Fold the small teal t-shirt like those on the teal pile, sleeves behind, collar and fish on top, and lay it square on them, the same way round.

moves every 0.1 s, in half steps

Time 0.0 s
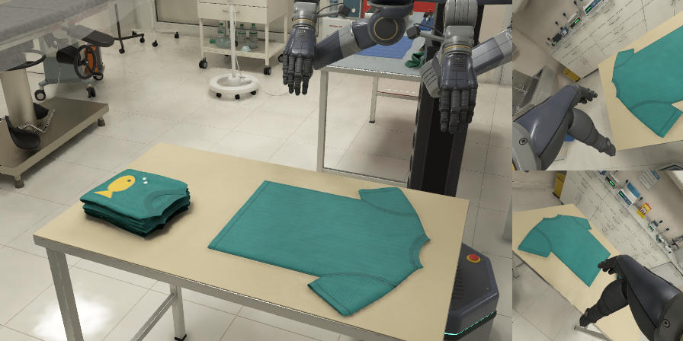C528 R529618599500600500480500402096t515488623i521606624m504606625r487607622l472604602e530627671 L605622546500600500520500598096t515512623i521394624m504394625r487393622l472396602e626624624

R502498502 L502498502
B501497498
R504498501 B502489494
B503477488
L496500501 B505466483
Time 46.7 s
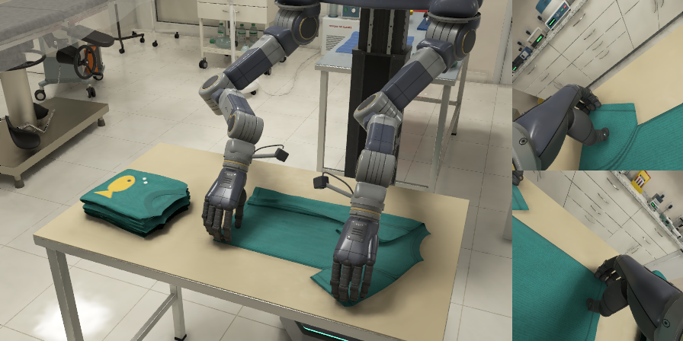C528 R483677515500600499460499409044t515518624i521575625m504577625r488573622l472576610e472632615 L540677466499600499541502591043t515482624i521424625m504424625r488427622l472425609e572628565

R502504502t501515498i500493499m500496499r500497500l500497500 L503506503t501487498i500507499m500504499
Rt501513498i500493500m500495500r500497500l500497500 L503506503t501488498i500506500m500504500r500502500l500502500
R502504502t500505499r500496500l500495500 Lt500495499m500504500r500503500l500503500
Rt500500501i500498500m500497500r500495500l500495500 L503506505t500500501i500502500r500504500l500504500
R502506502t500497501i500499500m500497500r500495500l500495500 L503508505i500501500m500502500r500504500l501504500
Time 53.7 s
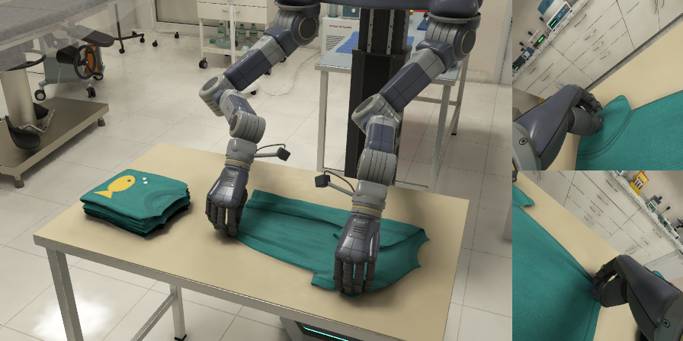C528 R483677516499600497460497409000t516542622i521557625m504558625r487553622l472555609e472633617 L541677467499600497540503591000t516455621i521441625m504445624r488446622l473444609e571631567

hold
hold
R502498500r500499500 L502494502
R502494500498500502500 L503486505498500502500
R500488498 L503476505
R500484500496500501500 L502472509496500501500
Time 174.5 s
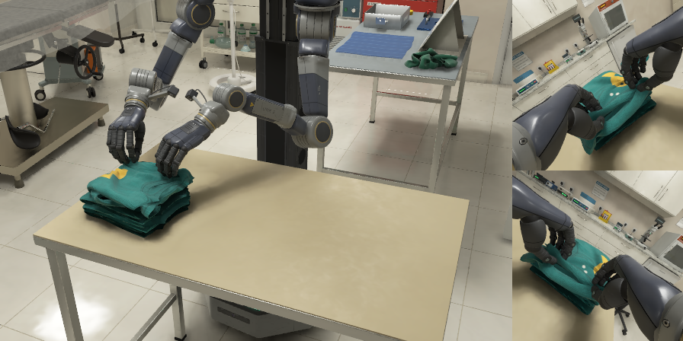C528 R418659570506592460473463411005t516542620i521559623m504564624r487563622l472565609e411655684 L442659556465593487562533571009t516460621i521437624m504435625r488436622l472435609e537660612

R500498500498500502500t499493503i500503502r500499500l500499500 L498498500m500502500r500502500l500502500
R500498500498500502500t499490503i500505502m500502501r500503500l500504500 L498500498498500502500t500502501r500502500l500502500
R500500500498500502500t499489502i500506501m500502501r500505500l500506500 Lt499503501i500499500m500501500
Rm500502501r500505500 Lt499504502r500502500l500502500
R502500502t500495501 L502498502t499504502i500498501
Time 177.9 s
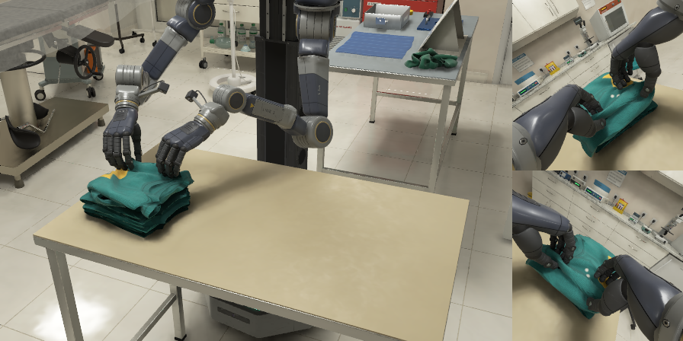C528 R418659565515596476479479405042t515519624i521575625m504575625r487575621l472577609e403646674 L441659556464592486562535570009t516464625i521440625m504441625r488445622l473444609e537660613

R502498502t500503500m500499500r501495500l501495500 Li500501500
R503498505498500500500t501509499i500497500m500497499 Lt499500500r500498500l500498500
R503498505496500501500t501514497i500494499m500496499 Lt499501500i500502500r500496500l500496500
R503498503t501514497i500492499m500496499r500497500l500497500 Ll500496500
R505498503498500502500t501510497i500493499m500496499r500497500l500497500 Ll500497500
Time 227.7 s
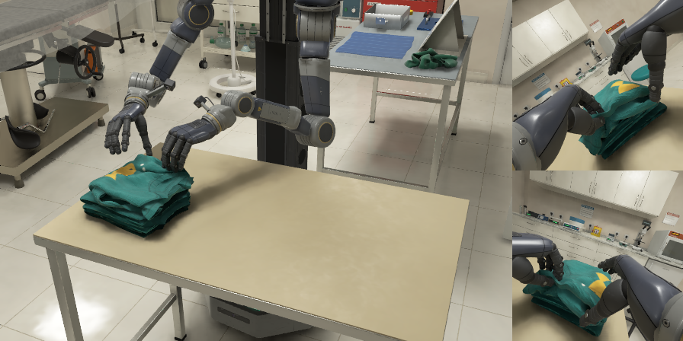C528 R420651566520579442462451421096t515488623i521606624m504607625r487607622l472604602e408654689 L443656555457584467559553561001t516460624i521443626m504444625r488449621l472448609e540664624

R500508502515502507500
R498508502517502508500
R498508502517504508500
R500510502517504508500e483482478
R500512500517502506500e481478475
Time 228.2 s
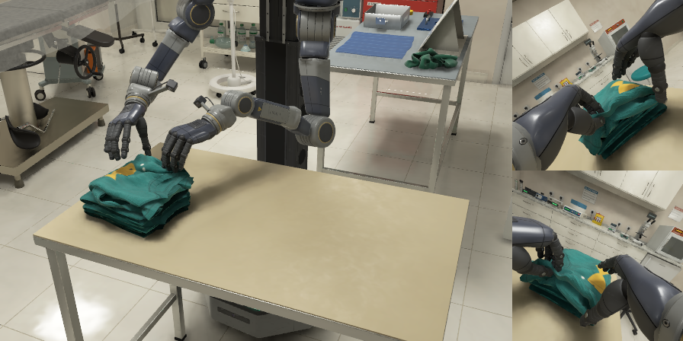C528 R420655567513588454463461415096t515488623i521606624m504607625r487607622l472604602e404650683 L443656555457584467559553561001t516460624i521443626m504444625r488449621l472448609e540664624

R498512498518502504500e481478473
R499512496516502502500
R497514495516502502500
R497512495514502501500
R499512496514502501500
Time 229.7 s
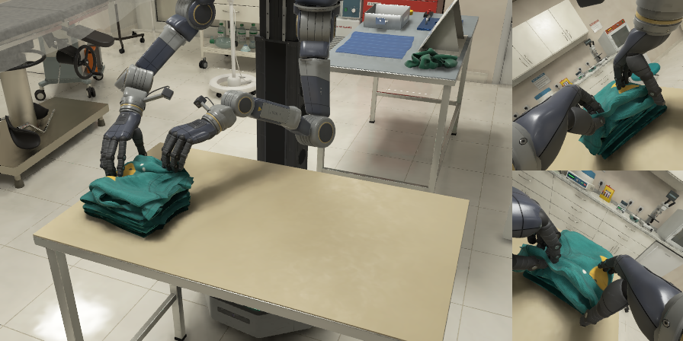C528 R417661563510596476462481409096t515488623i521606624m504607625r487607622l472604602e399642671 L443656555457584467559553561001t516460624i521443626m504444625r488449621l472448609e540664624

R498498491
R498500491
R495500493
R495498495
R497498495
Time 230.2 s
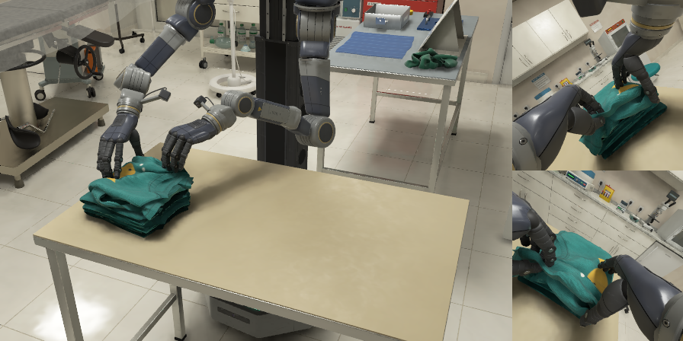C528 R416661561510596476462481409096t515488623i521606624m504607625r487607622l472604602e399641670 L443656555457584467559553561001t516460624i521443626m504444625r488449621l472448609e540664624

R499498496
hold
hold
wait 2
R500500500502500500500
R500500500504500499500
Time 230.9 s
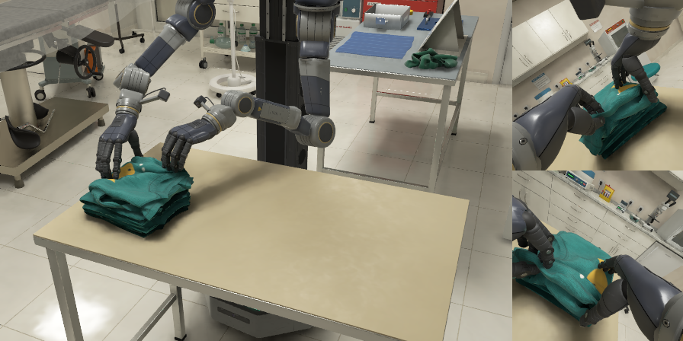C528 R415661560510597476462482409096t515488623i521606624m504607625r487607622l472604602e399640669 L443656555457584467559553561001t516460624i521443626m504444625r488449621l472448609e540664624

R502500500507500497500
R502500500509500496500
R500498500509500496500
R500498500509500496500
R502500500507500497500
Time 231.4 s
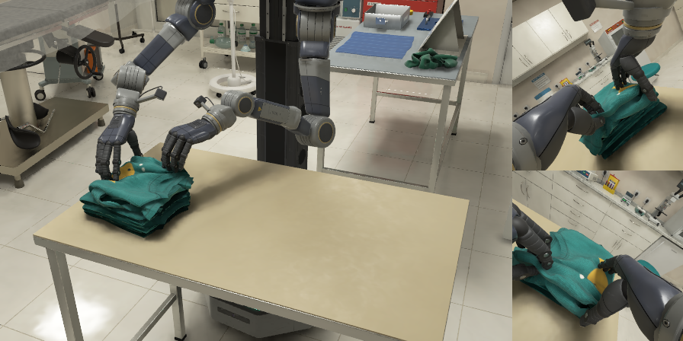C528 R415661560514598484462490408096t515488623i521606624m504607625r487607622l472604602e399637665 L443656555457584467559553561001t516460624i521443626m504444625r488449621l472448609e540664624

R500500500504500499500
R500500500502500498500
hold
hold
R502498502
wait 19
R500500500
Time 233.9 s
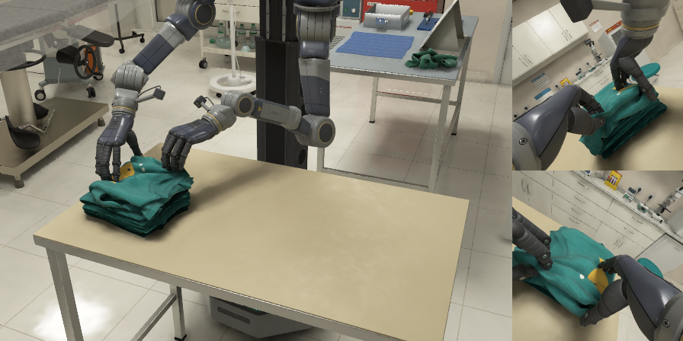C528 R415661560515598486462493408096t515488623i521606624m504607625r487607622l472604602e399636664 L443656555457584467559553561001t516460624i521443626m504444625r488449621l472448609e540664624

R500500500502500500500
R500500500
R500500498502500498500
R498500498
R497498495
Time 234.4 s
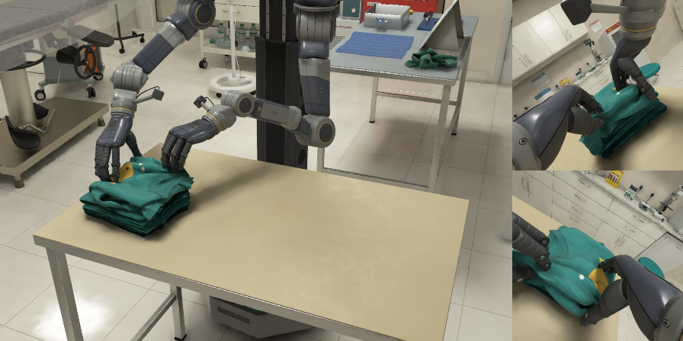C528 R415662559516598488462495408096t515488623i521606624m504607625r487607622l472604602e399635663 L443656555457584467559553561001t516460624i521443626m504444625r488449621l472448609e540664624

R497498495
R499498496e495490493
R497498495
R497498495
R497498493
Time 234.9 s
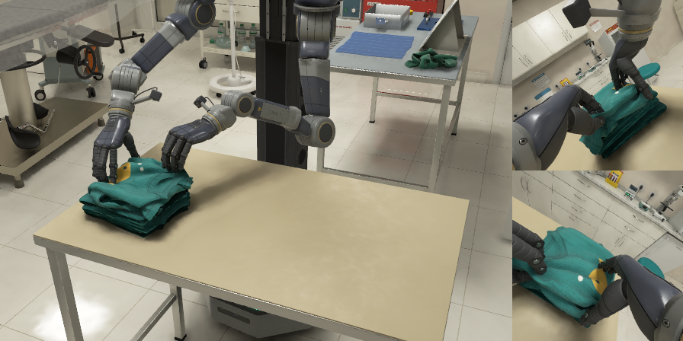C528 R414662557516598488462495408096t515488623i521606624m504607625r487607622l472604602e398634662 L443656555457584467559553561001t516460624i521443626m504444625r488449621l472448609e540664624

R497498493502500500500
R499498496
R498498498
hold
hold
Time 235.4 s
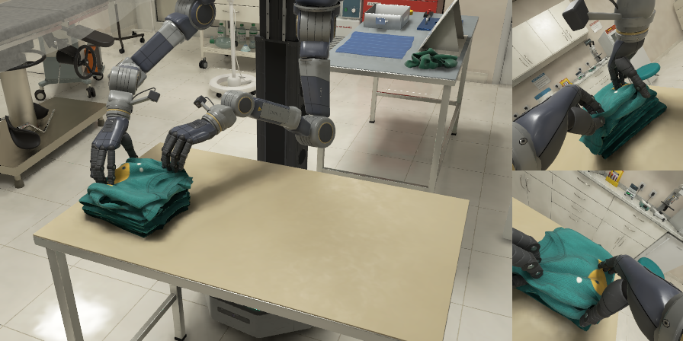C528 R413661556516598489462496408096t515488623i521606624m504607625r487607622l472604602e398633661 L443656555457584467559553561001t516460624i521443626m504444625r488449621l472448609e540664624

hold
R502498502496500501500
R502496502493500503500
R503494505493502503500
R503494505491502504500
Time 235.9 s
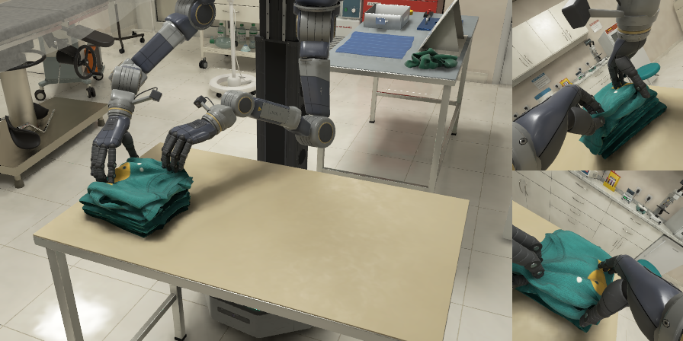C528 R413661556514598484461491408096t515488623i521606624m504607625r487607622l472604602e398634662 L443656555457584467559553561001t516460624i521443626m504444625r488449621l472448609e540664624

R503492505488500506500
R503490507488500506500
R504488509489500504500
R506486510491500502500
R506482512
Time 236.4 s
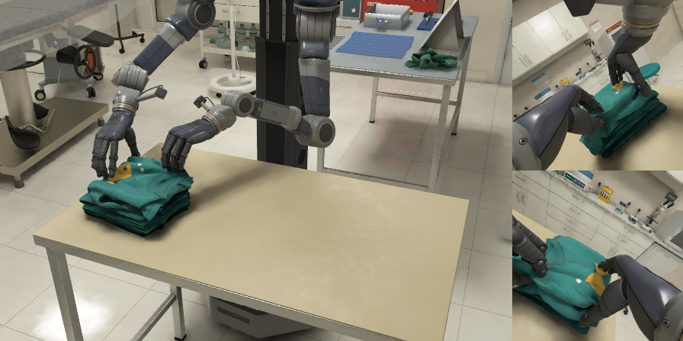C528 R414658557510596475462481410096t515488623i521606624m504607625r487607622l472604602e398638666 L443656555457584467559553561001t516460624i521443626m504444625r488449621l472448609e540664624

R507480514498500502500
R506478512
R507474506i500499500m500499500r500499500
R503468497502500498500
R500466490505498497500t500501500m500498500r500498500l500499501
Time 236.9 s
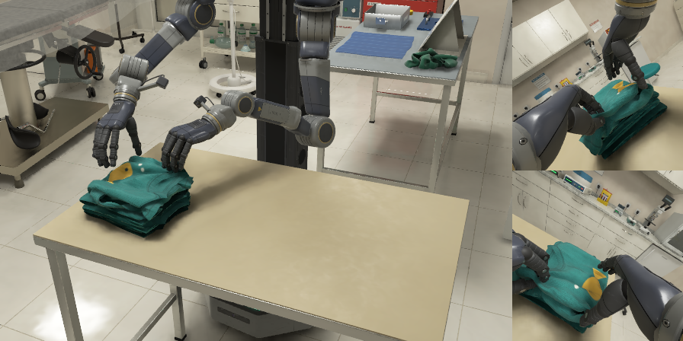C528 R415651558510596475462481410096t515488623i521604624m504606625r487606622l472604602e397636666 L443656555457584467559553561001t516460624i521443626m504444625r488449621l472448609e540664624

R500468484507500497500e491462469
R499470479507500497500t500502501i500499501m500498500r500498500l500498501
R497478477507500497500
R496488474504500499500t500503501i500497501m500497500r500497500l500498501
R494496470504500499500t500503501
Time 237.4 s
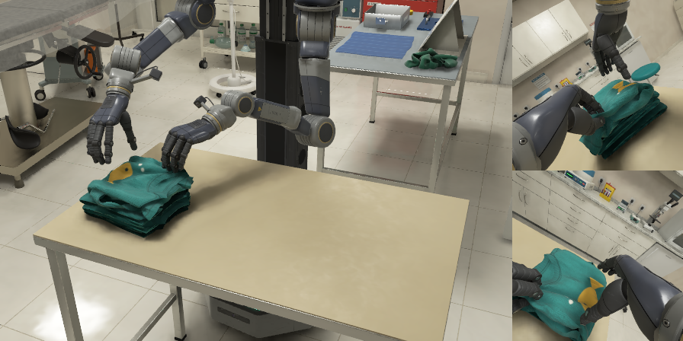C528 R414646553512597481461487409096t515490624i521603625m504604625r487603622l472602603e397627658 L443656555457584467559553561001t516460624i521443626m504444625r488449621l472448609e540664624

R496500464t500504500i500496500m500496500r500497500l500500501
R495502460502500498500t500506501i500498500m500499500r500498500l500498501
R493504457504500499500t500503500i500497500m500496500r500497500l500501500
R493504457504500499500t500503501r500497500l500497501
R493504457502500498500t500507501i500495501m500496500r500496500l500498501
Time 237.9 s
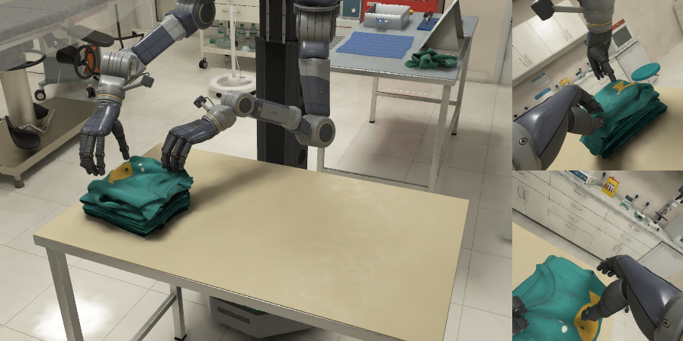C528 R412647540514598486461492408087t515496625i521598625m504598625r487599622l473597606e401621648 L443656555457584467559553561001t516460624i521443626m504444625r488449621l472448609e540664624

R493504459502500498500t500501500i500499500m500499500
R494504464502500498500t500504500i500498500m500499500r500496500l500499501
R493506468502500498500t500498499m500497500
R494510474502500498500t500501500m500498500r500497500l500498501
R495512476502502498500t500505500i500497500m500497500
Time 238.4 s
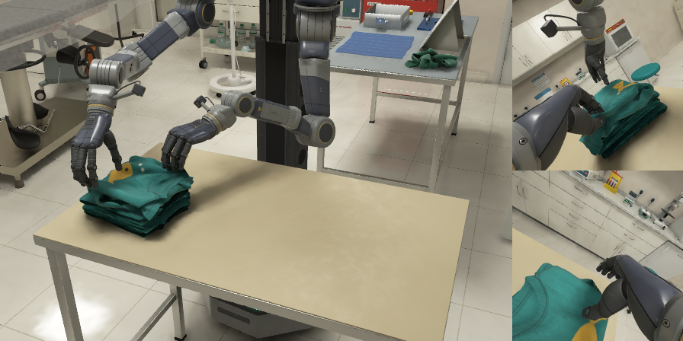C528 R410649531516598489461496408081t515500625i521595626m504595625r488594622l473595607e408615639 L443656555457584467559553561001t516460624i521443626m504444625r488449621l472448609e540664624

R495518478t500503500i500496500m500496501r500498500l500498501
R496518483502500500500t500498500i500501500m500499501
R497520487t500502500i500498500m500497500r500498500
R499516494502500500500t500501500
R500516500t500503500i500498500m500499499
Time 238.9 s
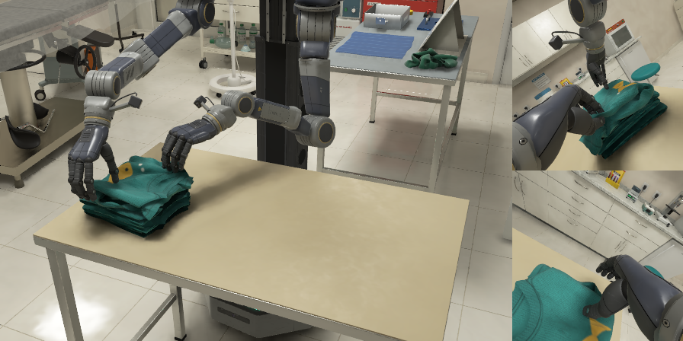C528 R409655526517598491461498408074t515503625i521592626m504591625r488591622l473593608e414612634 L443656555457584467559553561001t516460624i521443626m504444625r488449621l472448609e540664624

R500514502t500508500i500496500m500498500
R499516504502500498500t500499500i501500500m500499500
R502512502t500504500i500497500m500497500
R502510502t500496499i500501500m500501500
R502512502m500501500
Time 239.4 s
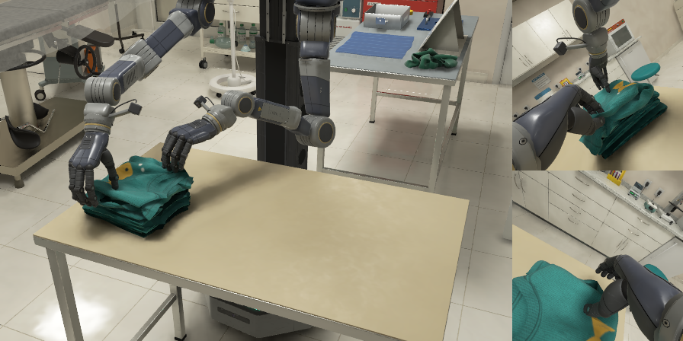C528 R409659526517598492461500408070t515506625i521590626m504590625r488591622l473593608e416612633 L444656555457584467559553561001t516460624i521443626m504444625r488449621l472448609e540664624

R501512504
R501508504
R500506502
R502506502
R502504502
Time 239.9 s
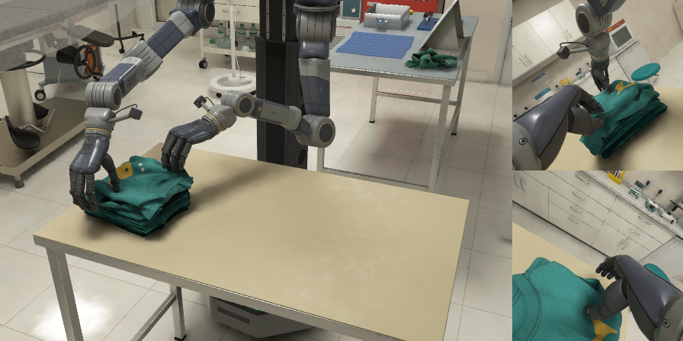C528 R409661526517598492461499408073t515503624i521591626m504591625r488591622l473593608e417613633 L443656555457584467559553561001t516460624i521443626m504444625r488449621l472448609e540664624

hold
R501500504
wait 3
Rt500500501
R501498504
hold
R501498504
hold
Rt499499499
hold
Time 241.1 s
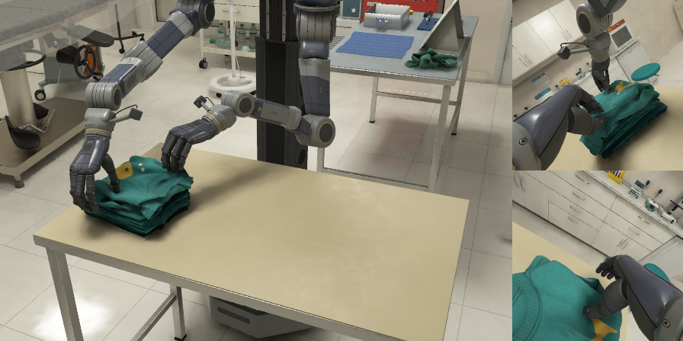C528 R409662526517598492461500408073t515503625i521591626m504591625r488591622l473593608e416613633 L443656555457584467559553561001t516460624i521443626m504444625r488449621l472448609e540664624

R503498505t500502499i500498499m500498500r500497500l500498501
R503498507502500498500t500502500i500498500r500493500l500494501
R503498507t500508500i500495500m500496500r500493500l500493501
R505498507t500502500i500498500m500499500
R503498507502500500500t500506500i500496500m500499500r500497500l500498500
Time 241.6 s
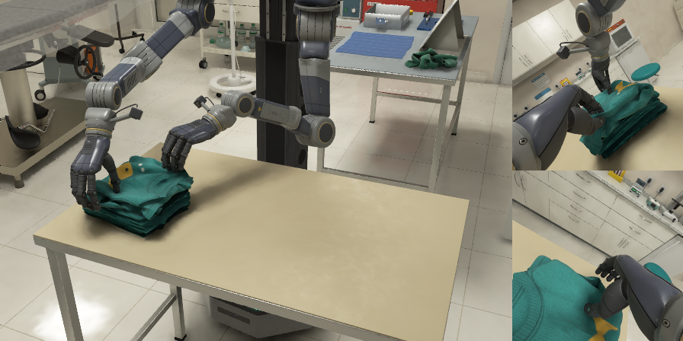C528 R409662527518598493461501408064t515508624i521586625m504588625r488584622l473586609e416613634 L443656555457584467559553561001t516460624i521443626m504444625r488449621l472448609e540664624

R503498507t500501500i500497500m500497500r499500500l500501500
R505496507502500498500t500504500i500495500m500495500r500498500l500498500
R503498507t500502500m500495500
R503498505t500504500i500496500m500495500r500496500l500496500
R503498507502500498500t500502500i500499500m500499500r500495500l500495500
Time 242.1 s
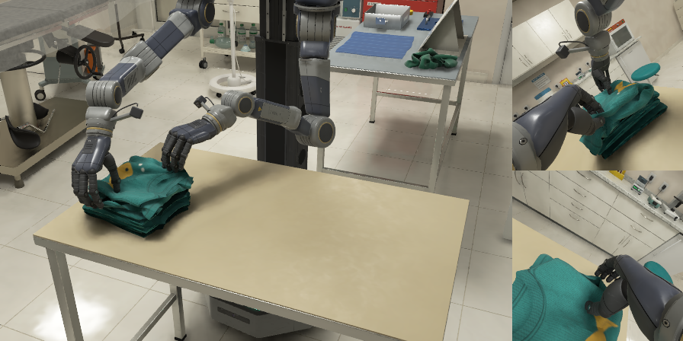C528 R410661528519598495461503408055t515512624i521581625m504582625r487582622l473583609e416613634 L443656555457584467559553561001t516460624i521443626m504444625r488449621l472448609e540664624

R503498507t500508500i500496500m500499500r500495500
R505496507t501513499i500493500m500497500r500496500l500496500
R505496507502500498500t501514498i500492499m500496499r500497500
Rt501513498i500492499m500494499r500496500l500496500
R503496505t500510498i500493499m500493499r500494500l500494500
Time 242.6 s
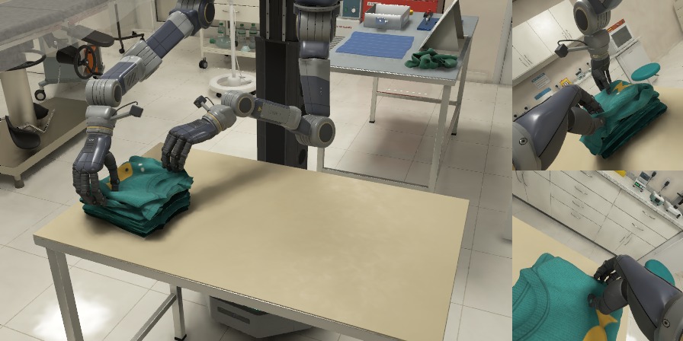C528 R411661529520598498461506408034t516527623i521572625m504578624r487575622l473577609e416613633 L443656555457584467559553561001t516460624i521443626m504444625r488449621l472448609e540664624

R503498507502500500500t500507499i500494500r500494500l500494500
R503498507502500498500t500506499i500495500m500495500r500495500l500495500
R503496505502500498500t500505499i500495499m500495500r500495500l500496500
R503496507t500505499i500495499r500496500l500496500
R503496507502500498500t500505499i500496499m500496500r500496500l500496500
